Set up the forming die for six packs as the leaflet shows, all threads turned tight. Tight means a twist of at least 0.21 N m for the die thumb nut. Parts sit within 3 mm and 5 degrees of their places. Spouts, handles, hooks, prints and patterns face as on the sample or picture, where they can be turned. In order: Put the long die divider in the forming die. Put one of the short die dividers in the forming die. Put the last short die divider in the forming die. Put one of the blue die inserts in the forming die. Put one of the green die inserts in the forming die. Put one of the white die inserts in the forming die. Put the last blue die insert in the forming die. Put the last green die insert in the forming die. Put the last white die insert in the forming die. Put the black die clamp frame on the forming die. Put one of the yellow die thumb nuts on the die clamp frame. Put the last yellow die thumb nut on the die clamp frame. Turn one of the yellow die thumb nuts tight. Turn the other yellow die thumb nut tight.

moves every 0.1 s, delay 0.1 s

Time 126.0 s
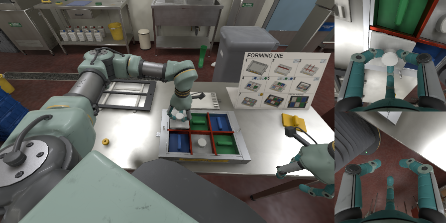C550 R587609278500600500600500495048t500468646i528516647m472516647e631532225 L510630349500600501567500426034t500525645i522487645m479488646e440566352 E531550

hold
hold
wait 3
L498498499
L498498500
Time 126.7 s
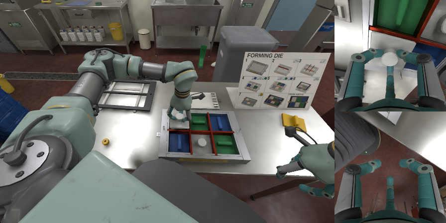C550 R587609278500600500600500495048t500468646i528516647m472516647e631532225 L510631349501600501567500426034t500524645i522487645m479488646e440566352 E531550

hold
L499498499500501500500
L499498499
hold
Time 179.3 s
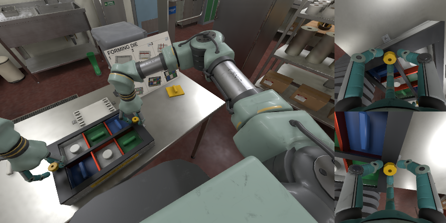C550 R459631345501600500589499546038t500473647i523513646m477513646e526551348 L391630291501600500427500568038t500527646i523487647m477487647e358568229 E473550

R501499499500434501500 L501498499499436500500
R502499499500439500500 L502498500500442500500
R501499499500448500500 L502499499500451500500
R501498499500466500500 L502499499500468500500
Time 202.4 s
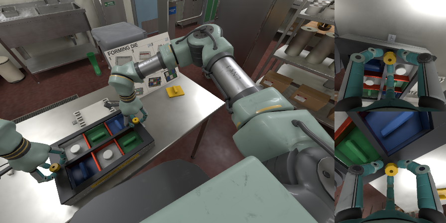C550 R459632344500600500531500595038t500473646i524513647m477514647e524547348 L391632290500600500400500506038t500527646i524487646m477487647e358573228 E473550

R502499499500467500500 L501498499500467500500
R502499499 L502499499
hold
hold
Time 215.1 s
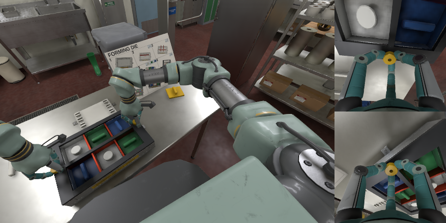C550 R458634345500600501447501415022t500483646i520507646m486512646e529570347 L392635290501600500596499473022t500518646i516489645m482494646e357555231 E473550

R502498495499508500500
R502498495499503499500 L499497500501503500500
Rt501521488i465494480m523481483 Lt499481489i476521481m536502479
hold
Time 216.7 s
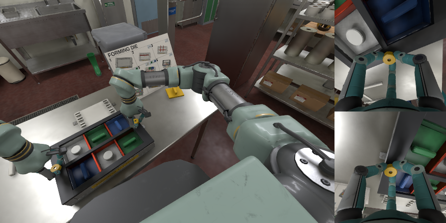C550 R459634345500600501409500458021t500483645i517505645m485515647e529575347 L391635290500600500567500425022t500517645i515485646m482496646e357552233 E473550

R499498498499501500500t502520489i466503481 Lt499481490
Rt502520489m521470480 Lt499481490i481530481m537496480
Rt502520489 Lt499481490i481531481
Rt501516492i473500486m520477485 Lt499485493i482523486m530499486
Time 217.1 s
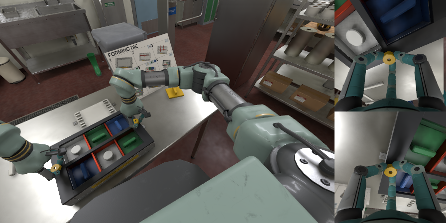C550 R459634345500600500409500459021t500483645i517505645m485515647e529575347 L391635290501600500566499425022t500517645i515485646m482497646e357552233 E473550

Rt500505498i492499497m507492497 Lt500495498i494507497m509501497
Rt500499500i501500500m499500500 Lt500501500i501500500m499499500
R499498498t500498500i501502500m498501500 Lt500502500i502499500m499498500
Rt500498500i502503500m496501500 Lt500502499i503499500m498496500
Rt500497499i502504500m496502500 Lt500503499i504498500m498496500
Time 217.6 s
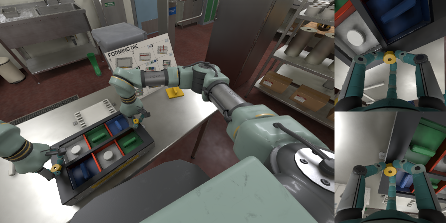C550 R459634344500600500409500459026t500480646i519504645m484517647e529575347 L391634290501600500565500424027t500521646i516484646m480497646e358552233 E473550

Rt500488500i510510501m488503500 Lt500512500i512496501m489489500
Rt500484500i510510501m489502500 L501498500t500514500i511498500m491489500
Rt500489501i508508501m491500500 Lt500511500i509500500
Rt500496500 Lt500503500m498495500
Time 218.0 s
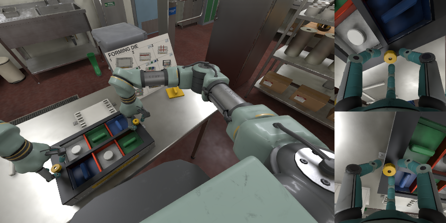C550 R459634344500600500409500459048t500467646i527514646m474519647e529575347 L391634290500600500565500424049t500533646i526482646m472487646e358552233 E473550

Rt500501500i501502500
Rm499499499 L502498499t500499501
R501496499i500501500 L502496499
R501489499m499499500 L501489499i500501500
R501479499 L501479499
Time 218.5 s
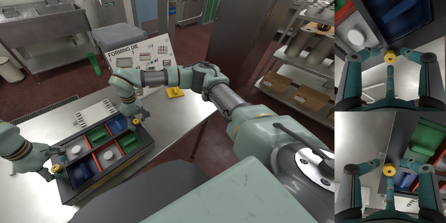C550 R459634344500600500409500459051t500466646i529516647m471517646e529575347 L391634290500600500565500424052t500534647i529482646m471484646e358552233 E473550

R502467500 L501467500
R502459500 L502458500
R502452500 L502452500
R502451499 L502450499
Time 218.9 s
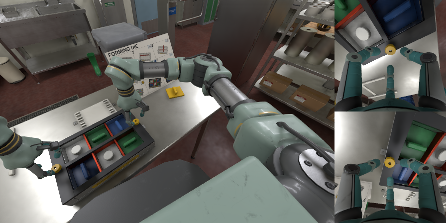C550 R459623344500600500409500459052t500466646i529517647m470517647e529569348 L391623291500600500565500424052t500534647i529483646m471484646e358547231 E473550

R502457500 L502457499
R501467499 L502467499
R501480499 L501481500
L501490500
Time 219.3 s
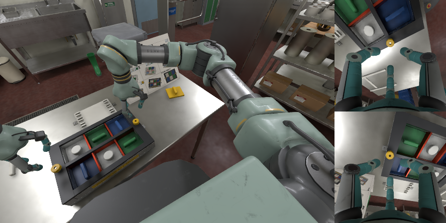C550 R459609344500600500409500459052t500466646i529517647m470517647e529559349 L391609291501600500565500424052t500534647i529483646m471484646e358539229 E473550

hold
hold
hold
hold
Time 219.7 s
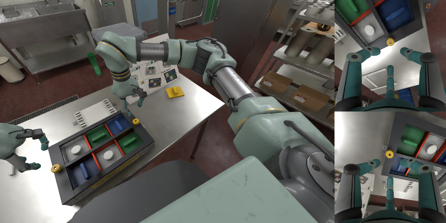C550 R459608344500600500409500459052t500466646i529517647m470517647e528557349 L391608290501600500565500424052t500534647i529483646m471484646e358538229 E473550

hold
hold
hold
hold
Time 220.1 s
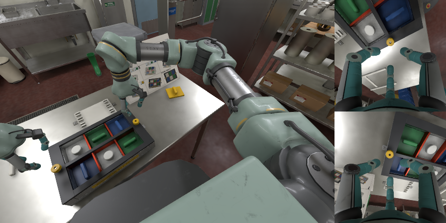C550 R459608344500600500409500459052t500466646i529517647m470517647e528557349 L391608291501600500565500424052t500534647i529483646m471484646e358538229 E473550

hold
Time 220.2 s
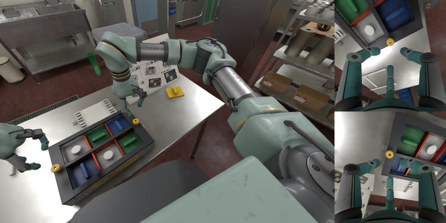C550 R459608344500600500409500459052t500466646i529517647m470517647e528557349 L391608291501600500565500424052t500534647i529483646m471484646e358538229 E473550

hold
hold
hold
hold
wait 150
done
